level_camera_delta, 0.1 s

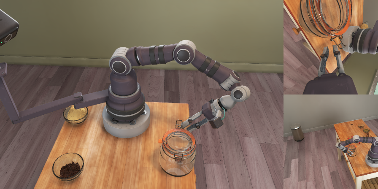R 138 566 548, -65 75 10, -75 -66 11, 14. Camera 647, -1 62 78, 100 2 0

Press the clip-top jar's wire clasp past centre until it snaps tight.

R500486493500500500500
